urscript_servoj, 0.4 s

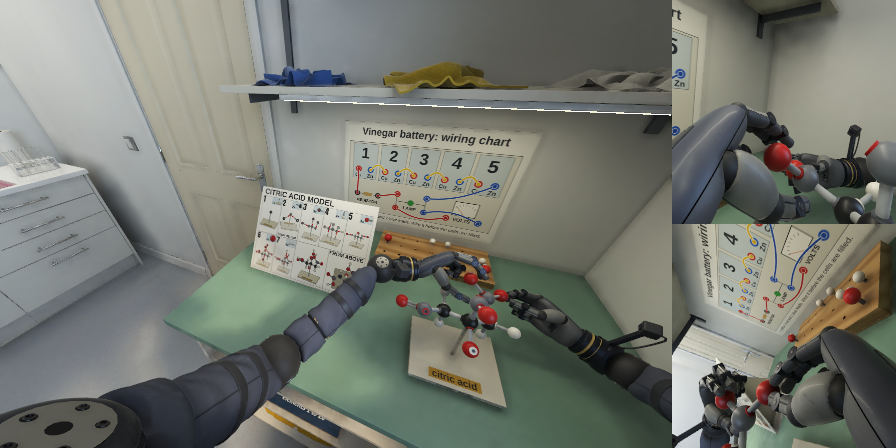R joints 68 43 -108 47 -145 -71 -28, 628 -238 130, -18 96 22, 97 21 -10, 4, tips 15 37 125, 23 56 126, 6 56 126, -10 40 66, -21 39 60. L joints 40 2 -31 71 99 -44 -28, 600 -136 173, -13 -90 -41, -69 38 -61, 52, tips 15 -8 125, 24 -75 125, 7 -75 125, -10 -40 65, -22 -39 59. Torso joints 708. Base. Head 22 33. Camera 133 33 590, 78 31 -55, 37 -93 0
servoj([1.1866, 0.7505, -1.8845, 0.8155, -2.5355, -1.2395, -0.4959]) # right
rq_move(244) # right
set_thumb([0.015, 0.037, 0.125]) # right
set_index([0.023, 0.056, 0.126]) # right
set_middle([0.006, 0.056, 0.126]) # right
set_ring([-0.010, 0.040, 0.066]) # right
set_little([-0.021, 0.039, 0.060]) # right
servoj([0.7023, 0.0356, -0.5453, 1.2368, 1.7224, -0.7609, -0.4858]) # left
rq_move(117) # left
set_thumb([0.015, -0.008, 0.125]) # left
set_index([0.024, -0.075, 0.125]) # left
set_middle([0.007, -0.075, 0.125]) # left
set_ring([-0.010, -0.040, 0.065]) # left
set_little([-0.022, -0.039, 0.059]) # left
set_torso([0.708])
set_base([0.000, 0.000, 0.0000])
set_head([0.3824, 0.5795])

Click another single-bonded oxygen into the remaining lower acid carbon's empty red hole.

set_thumb([0.016, 0.037, 0.125]) # right
set_ring([-0.010, 0.040, 0.067]) # right
set_little([-0.021, 0.039, 0.059]) # right
servoj([0.7089, 0.0374, -0.5446, 1.2356, 1.7218, -0.7633, -0.4794]) # left
rq_move(144) # left
set_thumb([0.015, -0.018, 0.125]) # left
set_ring([-0.010, -0.040, 0.066]) # left
set_little([-0.021, -0.039, 0.060]) # left
set_base([0.000, 0.000, -0.0001])
set_head([0.3798, 0.5798])
